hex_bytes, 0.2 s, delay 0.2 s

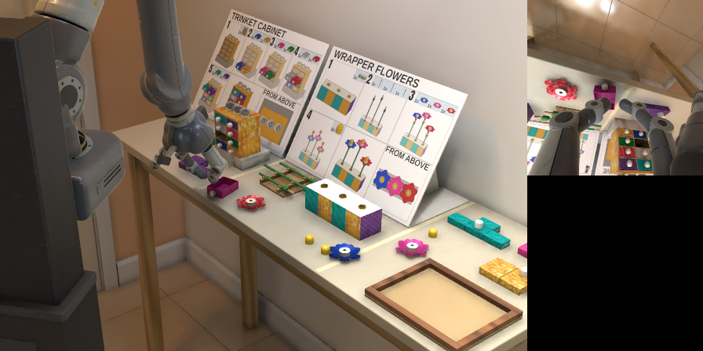R -144 825 1662, 23 91 34, -81 -2 59, 13, tips 0 -19 175, 30 125 157, 0 17 178, -30 125 157. Base. Camera 1680, -1 45 89, 100 2 0

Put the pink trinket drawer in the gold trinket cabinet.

7F87FE875800800800F638008358018008008008007CC801800800800800800800
